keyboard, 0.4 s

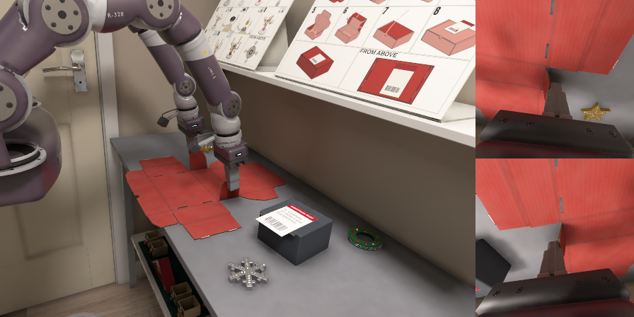R 15 398 804, 16 98 8, -49 1 87, 0. L -117 399 1024, 14 99 8, -49 0 87, 0. Base. Camera 454, 3 37 93, 100 -7 0

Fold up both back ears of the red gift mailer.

R> a16 f8 w29 i7 q2 j4 L> d16 f9 s29 k7 e1 l3
